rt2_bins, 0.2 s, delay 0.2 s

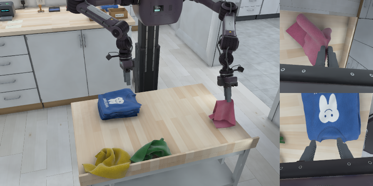R 431 -316 972, 26 -1 -97, -97 4 -26, 50. L 711 137 947, 42 -1 -91, 91 -5 42, 5. Base. Camera 1580 -641 1713, -78 27 -56, 32 95 2

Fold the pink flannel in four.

0 128 128 128 128 128 128 139 121 124 141 128 128 128 239 128 128 128
